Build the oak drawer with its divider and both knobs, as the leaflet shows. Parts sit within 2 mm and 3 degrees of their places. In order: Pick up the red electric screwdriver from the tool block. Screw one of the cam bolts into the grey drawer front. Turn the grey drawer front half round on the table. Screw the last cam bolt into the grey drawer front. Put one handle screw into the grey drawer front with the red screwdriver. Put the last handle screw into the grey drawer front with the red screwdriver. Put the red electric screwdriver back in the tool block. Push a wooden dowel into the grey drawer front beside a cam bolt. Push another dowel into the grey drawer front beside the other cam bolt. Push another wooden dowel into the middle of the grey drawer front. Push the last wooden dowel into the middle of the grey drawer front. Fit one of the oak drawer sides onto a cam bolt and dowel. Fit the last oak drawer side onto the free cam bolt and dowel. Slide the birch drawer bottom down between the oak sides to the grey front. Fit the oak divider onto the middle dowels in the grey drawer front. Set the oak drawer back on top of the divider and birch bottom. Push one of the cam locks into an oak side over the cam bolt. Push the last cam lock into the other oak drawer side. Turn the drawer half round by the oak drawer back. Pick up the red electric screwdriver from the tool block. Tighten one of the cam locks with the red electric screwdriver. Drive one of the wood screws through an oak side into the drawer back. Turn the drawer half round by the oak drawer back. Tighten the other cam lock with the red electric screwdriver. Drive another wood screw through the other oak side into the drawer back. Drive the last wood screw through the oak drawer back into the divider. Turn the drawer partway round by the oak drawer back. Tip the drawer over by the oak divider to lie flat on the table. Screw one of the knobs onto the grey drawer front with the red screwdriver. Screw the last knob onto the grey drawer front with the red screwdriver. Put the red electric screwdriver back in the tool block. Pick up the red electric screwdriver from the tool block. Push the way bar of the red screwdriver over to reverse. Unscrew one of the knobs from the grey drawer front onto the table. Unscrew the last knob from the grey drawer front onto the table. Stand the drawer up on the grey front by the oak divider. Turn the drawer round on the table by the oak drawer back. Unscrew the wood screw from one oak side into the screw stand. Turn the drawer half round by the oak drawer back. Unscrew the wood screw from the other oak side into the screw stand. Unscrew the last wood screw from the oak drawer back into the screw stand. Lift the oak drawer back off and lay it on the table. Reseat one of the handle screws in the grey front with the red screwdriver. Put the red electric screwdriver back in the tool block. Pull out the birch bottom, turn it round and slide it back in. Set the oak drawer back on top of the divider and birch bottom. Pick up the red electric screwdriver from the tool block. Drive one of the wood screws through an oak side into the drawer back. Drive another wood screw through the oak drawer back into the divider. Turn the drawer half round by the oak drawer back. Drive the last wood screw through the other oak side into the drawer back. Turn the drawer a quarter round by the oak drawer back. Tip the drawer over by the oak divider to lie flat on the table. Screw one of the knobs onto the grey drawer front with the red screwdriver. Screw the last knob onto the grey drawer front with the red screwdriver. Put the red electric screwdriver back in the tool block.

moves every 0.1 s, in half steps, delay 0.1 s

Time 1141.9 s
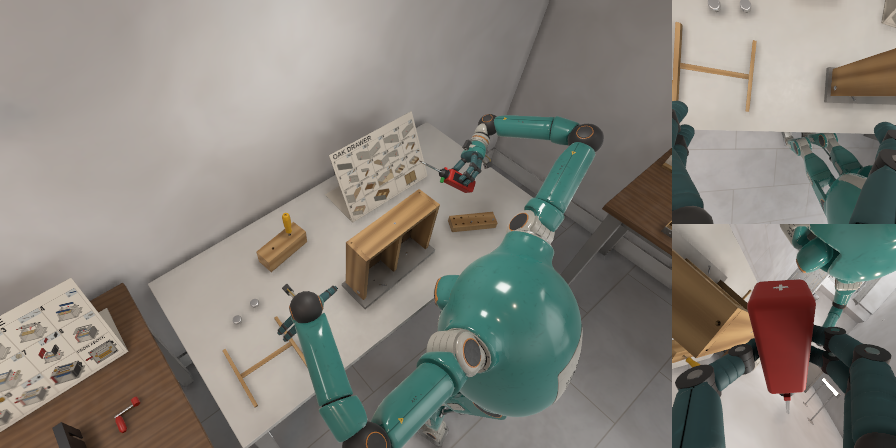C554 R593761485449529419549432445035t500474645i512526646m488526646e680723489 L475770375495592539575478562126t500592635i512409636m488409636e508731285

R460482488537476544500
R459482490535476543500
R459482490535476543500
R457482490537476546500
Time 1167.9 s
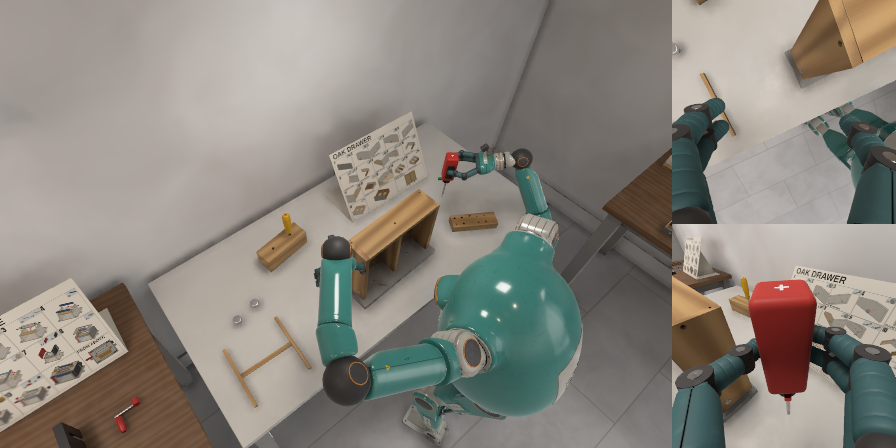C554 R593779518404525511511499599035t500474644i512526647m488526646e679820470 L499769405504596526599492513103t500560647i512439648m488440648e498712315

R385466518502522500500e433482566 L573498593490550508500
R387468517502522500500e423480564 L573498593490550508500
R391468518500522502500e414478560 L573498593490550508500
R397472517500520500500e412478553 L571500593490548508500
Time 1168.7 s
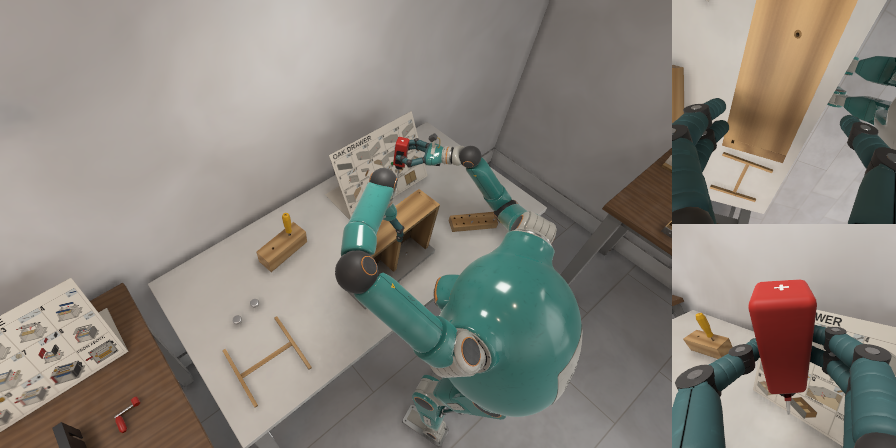C554 R551768525410525536537499593035t500474644i512526647m488526646e649813493 L530769445504600505582500443109t500564645i512438647m488438647e507705370

L546500558495532505500
L529500535497520505500
L513498515500508502500
hold
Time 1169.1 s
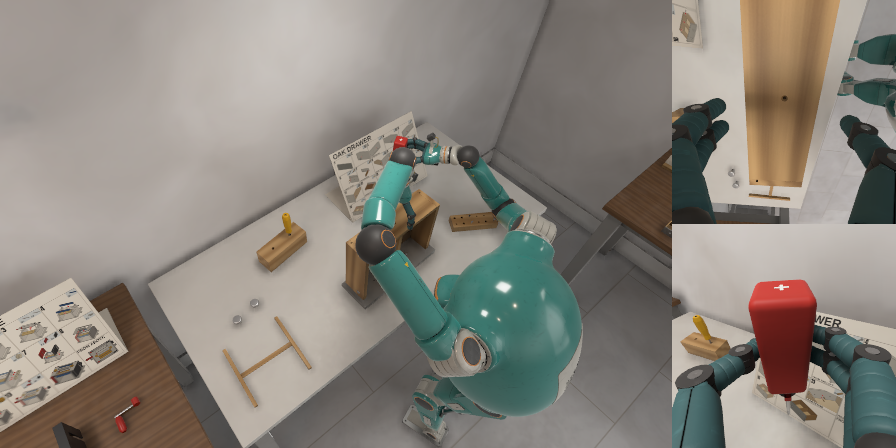C554 R550768526410525537538499592035t500474644i512526647m488526646e648813493 L541769457501600500567500426109t500564645i512438647m488438647e517708387

hold
hold
L500510500t500498500i500501500m500501500
L500522500500502500500
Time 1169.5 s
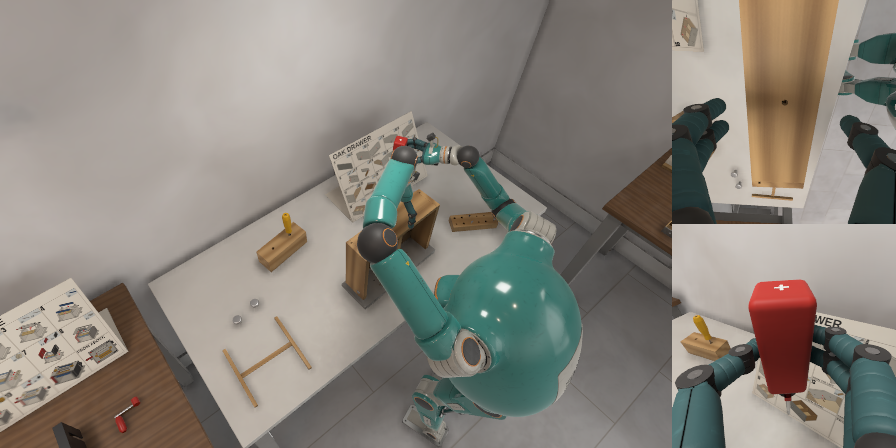C554 R550768526410525537538499593035t500474644i512526647m488526646e648813493 L542769459500600500565500424109t500564645i512438647m488438647e518708387

L498538500
L498546500502502500500i500501500m500501500
L498544500
L500536500
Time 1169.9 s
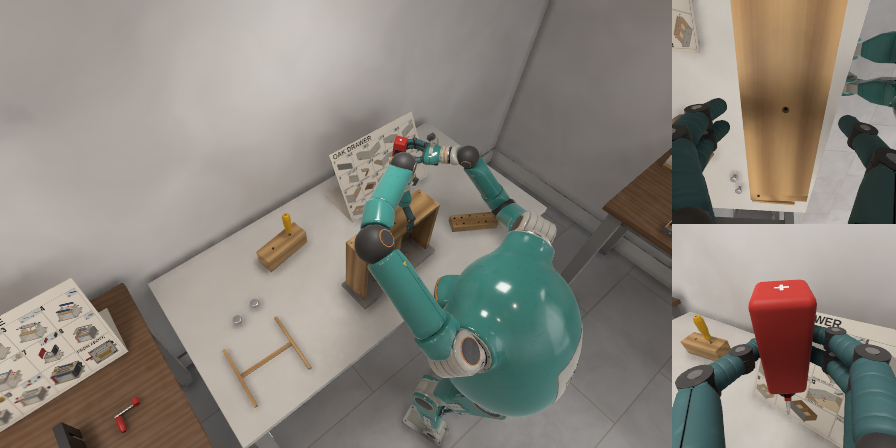C554 R550768526410525537538499593035t500474644i512526647m488526646e648813493 L541776459500600500564500423107t500562645i512438647m488438647e516711388

L502526500
L500516498
hold
hold
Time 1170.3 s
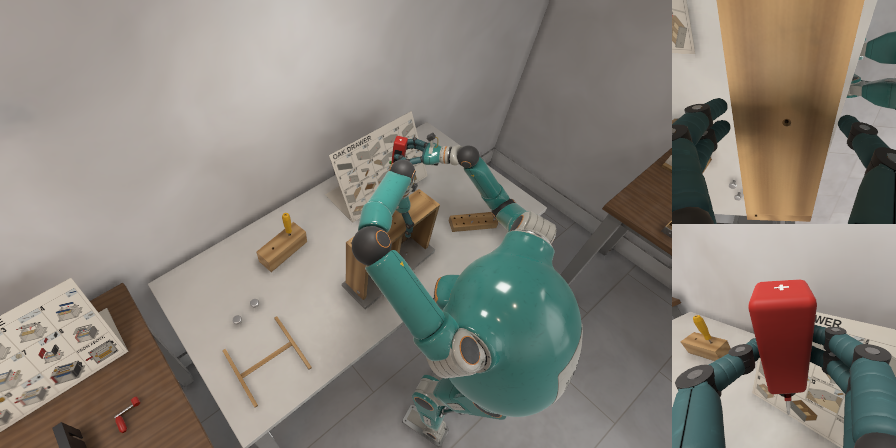C554 R550768526410525537538499593035t500474644i512526647m488526646e648813493 L541782459500600500564501423106t500562645i512439647m488439647e515713389

hold
Lt500492500i500508500m500508500
Lt500489500i500511500m500512500
L500500500t500490500i500511500m500512500
Lt500495500i500504500m500504500
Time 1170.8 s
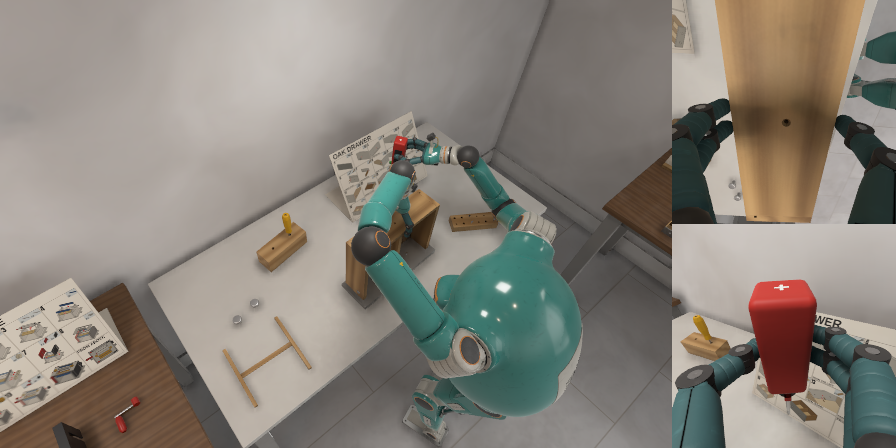C554 R550768526410525537538499593035t500474644i512526647m488526646e648813493 L541782459500600501564501423094t500556645i512445647m488445647e515713389

Lt500486502i500513501m500513501
Lt500466498i500528499m500528499
Lt500450490i500540495m500540495
hold
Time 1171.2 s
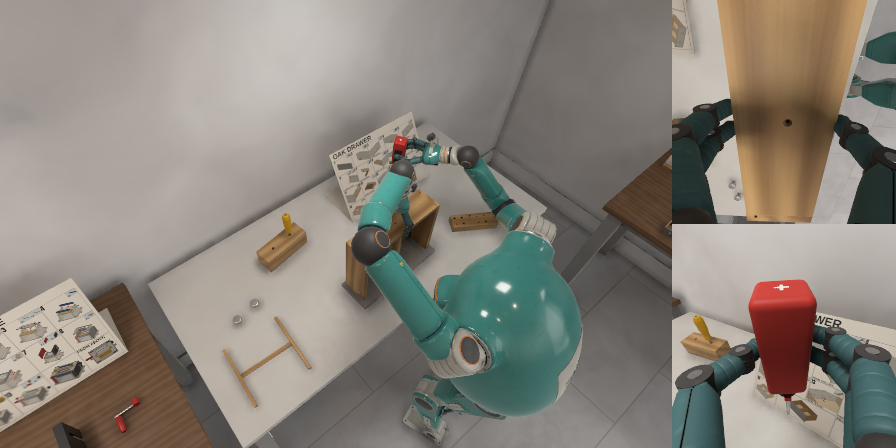C554 R550768526410525537538499593035t500474644i512526647m488526646e648813493 L541782459500600501564501423090t500555646i512448647m488448647e515713389

Lt500447486i500542492m500542492
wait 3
L500498500
L500494500
L500490500
L500486500
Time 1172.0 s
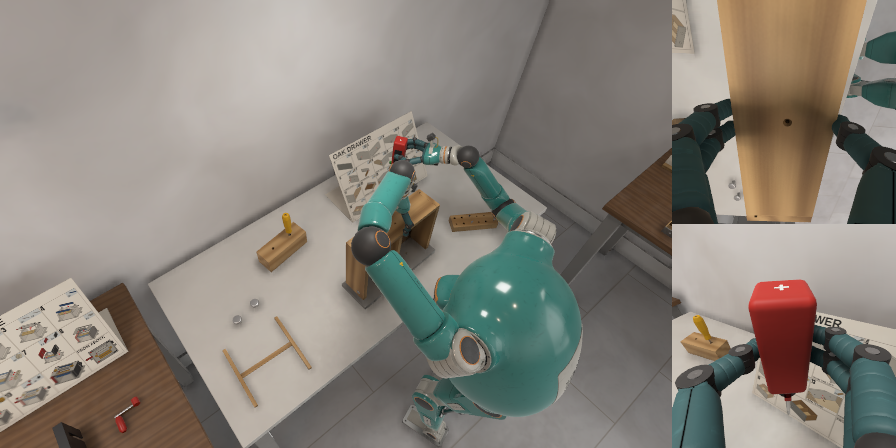C554 R550768526410525537538499593035t500474644i512526647m488526646e648813493 L541782459500600500564500423087t500553646i512449647m488449647e515713389

L500486500
L500486500
L500484500
L500486500
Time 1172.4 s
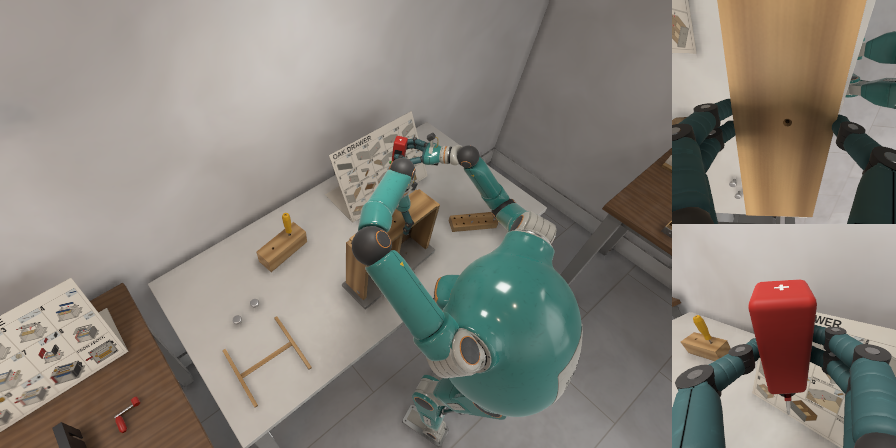C554 R550768526410525537538499593035t500474644i512526647m488526646e648813493 L541780459500600500564500423087t500553646i512449647m488449647e515712389

L502486500
L502488499
L500490498
L498492500
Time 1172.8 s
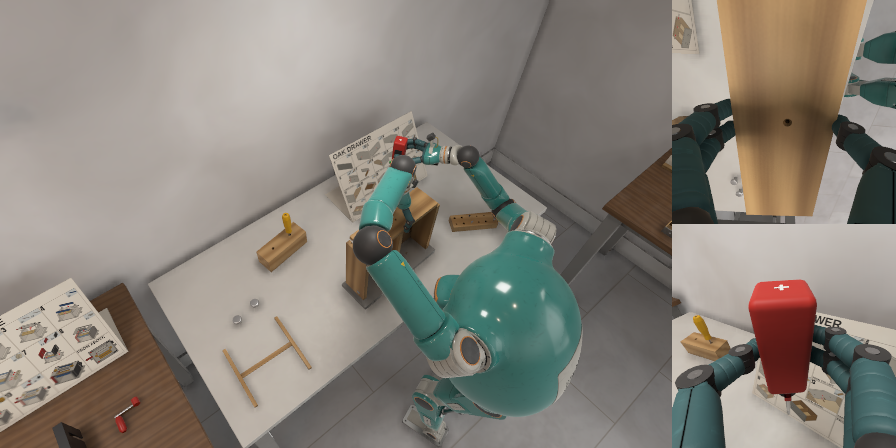C554 R550768526410525537538499593035t500474644i512526647m488526646e648813493 L541777459500600501564501423087t500553646i512449647m488449647e515711388

L500494500e506494501
Rm500463483 Le506494501
hold
hold
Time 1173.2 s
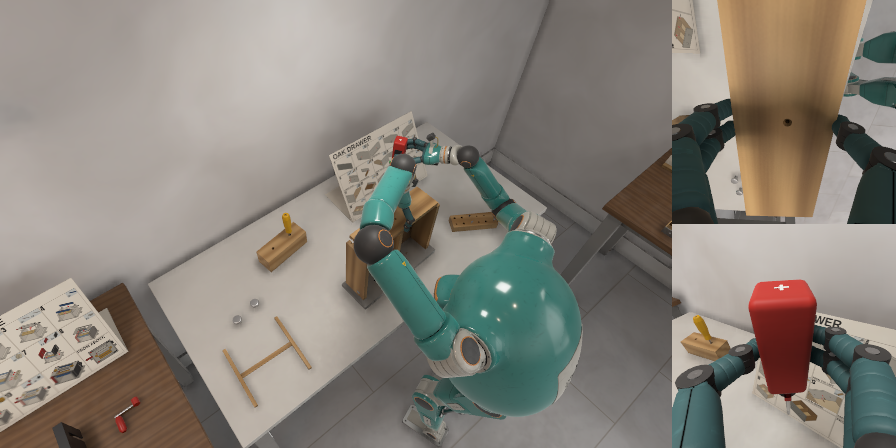C554 R550768526410525537538499593035t500474644i512526647m488526646e648812493 L541776459500600501564501423087t500553646i512449647m488449647e516710388

L499488498
L497478497500498500500
L484470488500488500500
L467470476500478500500
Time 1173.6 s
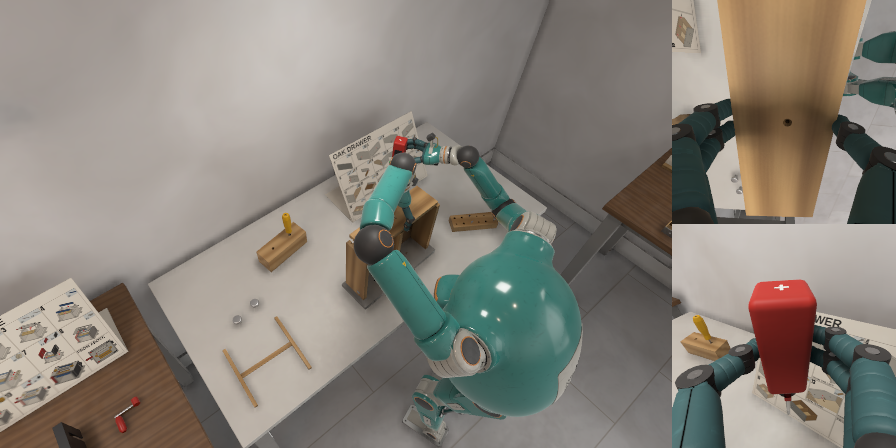C554 R550768526410525537538499593035t500474644i512526647m488526646e648813493 L541774458500600500565500424087t500553646i512449647m488449647e516710388

L442478458500462500500
L423490443500448500500e465480432
L415496435500442500500e463484430
L415498435498440500500e466488426
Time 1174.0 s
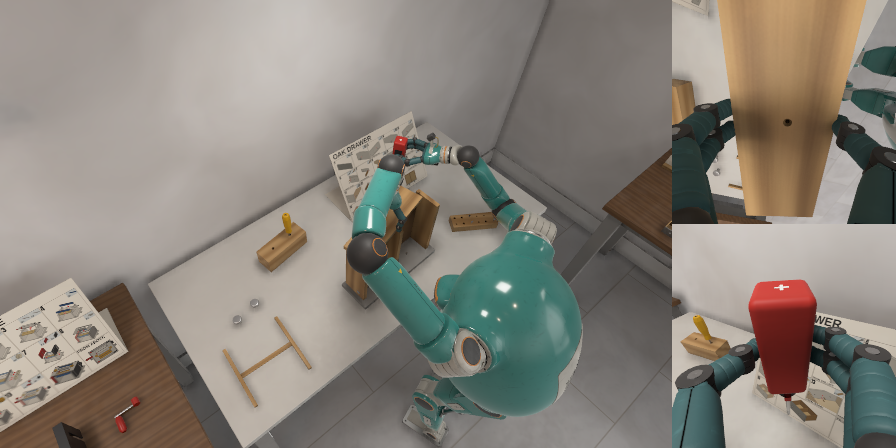C554 R550768526410525537538499593035t500474644i512526647m488526646e648813493 L532770452500600501579501439087t500553646i512449647m488449647e511706378

L414498437498440500500e471492432
L412498436500440500500e473494430
L411498434500440500500e475498431
L414496437500442500500e480500436
